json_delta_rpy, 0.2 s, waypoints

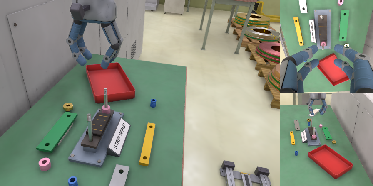R 759 -274 214, 1 1 -100, 100 0 1, 35, tips 19 -26 147, 18 25 147, -18 26 146, -18 -26 147. Base. Camera 578 184 433, 12 -83 -54, -98 -19 6

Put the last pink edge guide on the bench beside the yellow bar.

{"arm": {"position": {"x": -12.9, "y": -34.9, "z": -31.0}, "rotation": {"roll": -0.3, "pitch": 0.1, "yaw": 0.0}, "thumb": {"thumb_x": 0.0, "thumb_y": -0.1, "thumb_z": 0.0}, "index": {"index_x": 0.0, "index_y": 0.1, "index_z": -0.1}, "middle": {"middle_x": 0.0, "middle_y": 0.0, "middle_z": -0.5}, "ring": {"ring_x": 0.0, "ring_y": 0.1, "ring_z": 0.1}}}
